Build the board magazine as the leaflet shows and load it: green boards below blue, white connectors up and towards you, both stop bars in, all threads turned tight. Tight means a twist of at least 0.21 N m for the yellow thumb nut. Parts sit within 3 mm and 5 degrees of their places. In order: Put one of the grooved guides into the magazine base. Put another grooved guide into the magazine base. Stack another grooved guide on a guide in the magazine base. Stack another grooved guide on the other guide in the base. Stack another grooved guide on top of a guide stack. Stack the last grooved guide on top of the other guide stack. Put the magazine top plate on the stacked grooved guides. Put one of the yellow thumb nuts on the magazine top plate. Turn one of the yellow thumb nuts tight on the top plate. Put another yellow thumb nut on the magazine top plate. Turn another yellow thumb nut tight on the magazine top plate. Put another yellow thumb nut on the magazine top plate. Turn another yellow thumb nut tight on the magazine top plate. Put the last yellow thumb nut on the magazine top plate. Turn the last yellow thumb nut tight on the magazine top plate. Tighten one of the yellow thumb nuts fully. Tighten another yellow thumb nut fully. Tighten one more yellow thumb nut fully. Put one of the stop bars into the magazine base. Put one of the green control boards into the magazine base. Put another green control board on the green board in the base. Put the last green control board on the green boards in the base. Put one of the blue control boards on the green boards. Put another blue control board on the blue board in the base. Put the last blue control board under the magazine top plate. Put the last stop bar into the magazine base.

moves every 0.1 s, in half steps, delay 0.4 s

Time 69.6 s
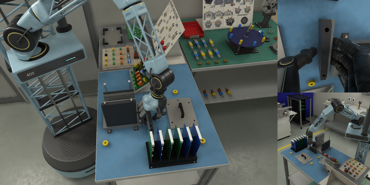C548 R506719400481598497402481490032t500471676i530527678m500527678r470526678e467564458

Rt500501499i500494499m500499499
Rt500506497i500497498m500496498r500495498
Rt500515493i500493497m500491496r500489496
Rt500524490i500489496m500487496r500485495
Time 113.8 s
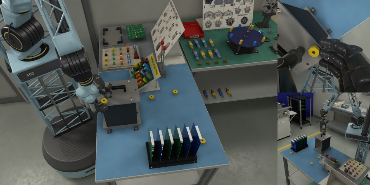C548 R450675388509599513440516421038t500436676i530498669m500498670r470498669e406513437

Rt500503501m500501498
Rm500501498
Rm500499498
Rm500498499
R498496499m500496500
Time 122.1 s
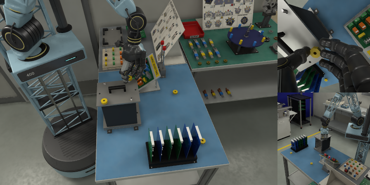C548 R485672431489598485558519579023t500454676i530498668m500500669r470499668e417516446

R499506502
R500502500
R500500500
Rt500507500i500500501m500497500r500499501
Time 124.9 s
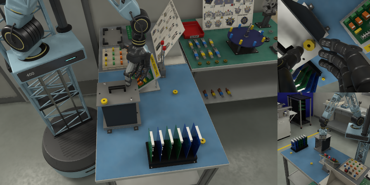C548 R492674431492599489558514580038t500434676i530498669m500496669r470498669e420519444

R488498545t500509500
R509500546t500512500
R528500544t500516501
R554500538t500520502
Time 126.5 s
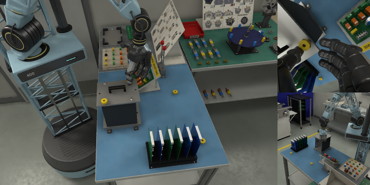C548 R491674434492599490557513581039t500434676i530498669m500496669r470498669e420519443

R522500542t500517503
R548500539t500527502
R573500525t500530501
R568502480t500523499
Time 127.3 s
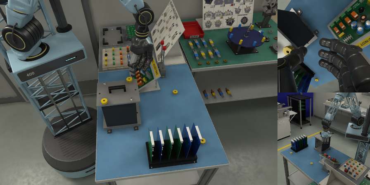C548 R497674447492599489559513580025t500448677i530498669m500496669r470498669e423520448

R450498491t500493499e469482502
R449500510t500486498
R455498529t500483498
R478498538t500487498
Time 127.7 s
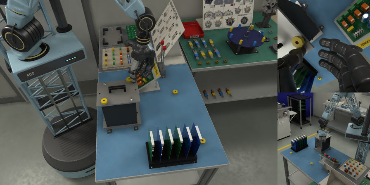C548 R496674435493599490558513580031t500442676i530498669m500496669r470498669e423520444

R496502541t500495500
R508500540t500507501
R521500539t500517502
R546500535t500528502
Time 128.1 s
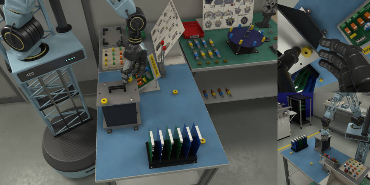C548 R487674437493599490558513581047t500426675i530498669m500496669r470498669e418517445

R571500521t500530502
R571502479t500529500
R542502441t500504500
R494498432t500490500
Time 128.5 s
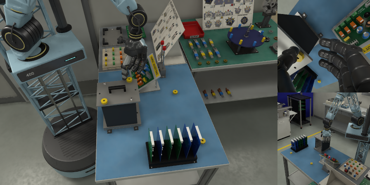C548 R489674445492599489559513579047t500426675i530498669m500496669r470498669e419517448

R458498448t500484500
R447500475t500487500
R450498491t500490500
R450500511t500483498
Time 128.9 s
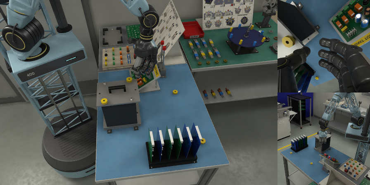C548 R500674440492599490559513580021t500451676i530498669m500496669r470498669e426522446

R455500529t500482497
R478498538500504500500t500486497
R495500538t500495500
R509500539t500508502
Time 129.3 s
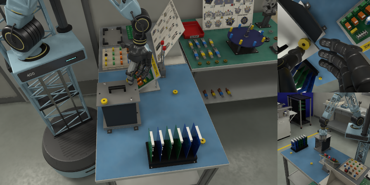C548 R491674434493599490557513581038t500435676i530498669m500496669r470498669e420519443

R521500539t500517502
R548500536t500529503
R568502528t500530502
R558504512t500529500
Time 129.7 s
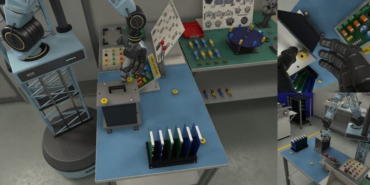C548 R487674441492599490558513581053t500420674i530498669m500496669r470498669e418517446

Rt500505500
Rt500491500
Rt500485500
R503500495t500488500
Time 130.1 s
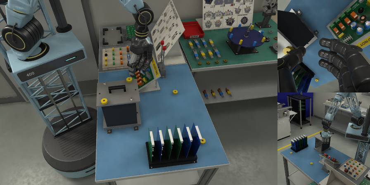C548 R497675448492599490559513580028t500445676i530498669m500496669r470498669e423520448

R513498468
R517498438t500496500
R493500434e494498481
R460502450
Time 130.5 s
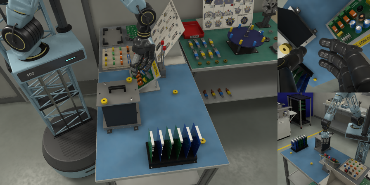C548 R497675448492599490558513580032t500441676i530498669m500496669r470498669e425521448

R446498476
R450498491
R450500511t500495499
R460498528t500495499
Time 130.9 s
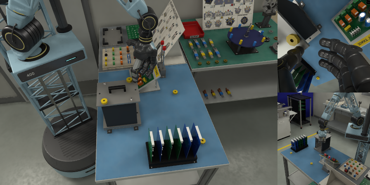C548 R498675437492599490558513580037t500436676i530498669m500496669r470498669e425521444

R481498538
R496502541t500502501
R509500543t500508502
R523500543t500516503
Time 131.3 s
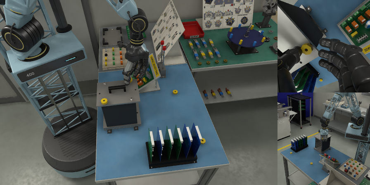C548 R488674435493599490557512581042t500431675i530498669m500496669r470498669e419518444

R550500540t500524503
R572502529t500526502
R557502513t500523500
Rt500500499
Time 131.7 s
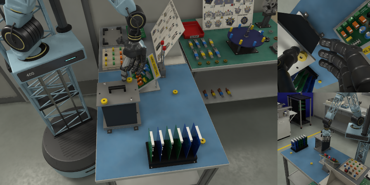C548 R487674443492599490559513580047t500426675i530498669m500496669r470498669e418517447

Rt500489499
Rt500485499
R503500495t500489499
R513500468
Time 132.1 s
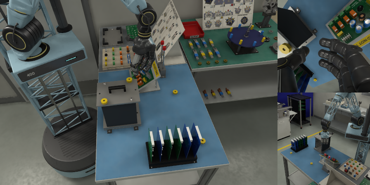C548 R498675448491599490558513580021t500452677i530498669m500496669r470498669e425521448

R517498438t500496500
R493500434t500498500
R460500450
R448498476
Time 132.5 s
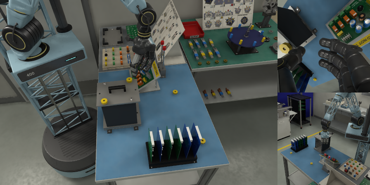C548 R498674447492599490558513580035t500438676i530498669m500496669r470498669e425521448

R453498491t500497500
R458500507t500494499
R465498519t500495499
R474498526
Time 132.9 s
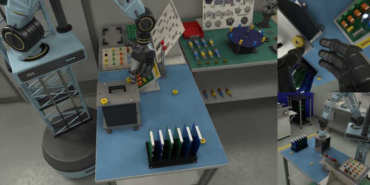C548 R495674435493599490558512581035t500438676i530498669m500496669r470498669e423520443

R481500531t500502501
R475500529t500506502
R466500520t500511502
R473500493t500511502
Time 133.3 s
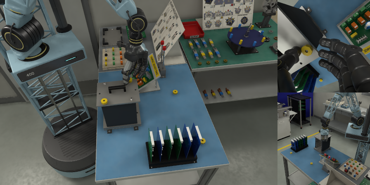C548 R488674436493599490557513581044t500429675i530498669m500496669r470498669e418518443

R493500465t500505500
R516500453t500500499
R528500461t500497499
R521500478
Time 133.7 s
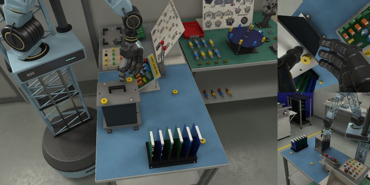C548 R482674441492599490558513580038t500435677i530498669m500496669r470498669e416516446

hold
hold
hold
hold
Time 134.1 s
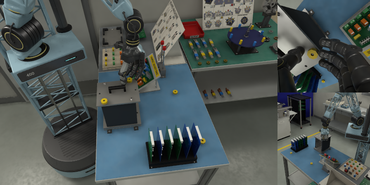C548 R485674432492599490558513580036t500437676i530498669m500496669r470498669e416516443

R499500502497488500500
R497498505496476502500
R493498507495470504500
R491500506496468502500
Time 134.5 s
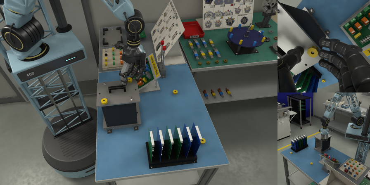C548 R486674432492599490558513580037t500436676i530498669m500496669r470498669e417517442

R492500504499466502500
R492500504500466500500
R492500501500470500500
R491500499500474500500
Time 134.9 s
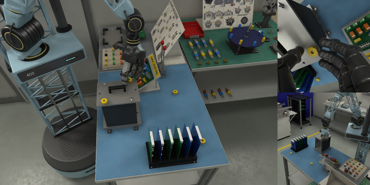C548 R485674433492599486544516588037t500436676i530498669m500496669r470498669e416517443

R492500497500478500500
R495502497500482500500
R495502497500484500500
R495502497500486500500
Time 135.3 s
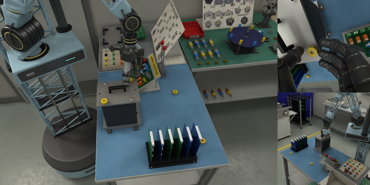C548 R483674433495599484523516596037t500436676i530498669m500496669r470498669e415516443

R495502497500490500500
hold
hold
hold
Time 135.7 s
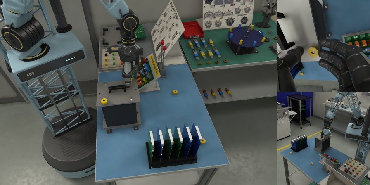C548 R482675433498599484510516598037t500436676i530498669m500496669r470498669e413515442

Rt500525500m500501500
Rm500494495
Rt500523500m500491494
Rt500521498m500491494
Rt500524496
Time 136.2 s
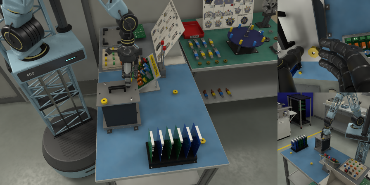C548 R482675433498599484507516598038t500436676i530498669m500497669r470498669e413515442

hold
R500502503503500500500m500489493
hold
hold
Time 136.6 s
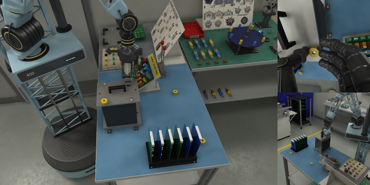C548 R482675432498599483507517598022t500452677i530498669m500497668r470498669e413515442

R503502502503514500500e507502507
R508502503503530500500
R508502503502538501500
R509502501502538501500m500487492
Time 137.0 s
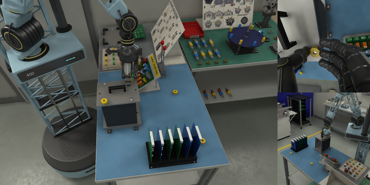C548 R482675432498599483508517598021t500454677i530498669m500499669r470498669e412515442

R509502501501538498500
R509502501501540498500
R510502500503540500500
R510502500502540501500
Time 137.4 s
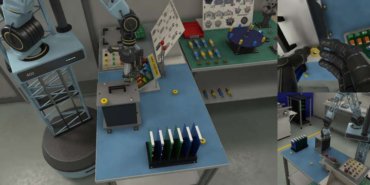C548 R483675432496599484523517596021t500455677i530498669m500499669r470498669e414515444

R510502500500540500500
R510502500501540498500
R510502497501538498500
R510502497501538498500
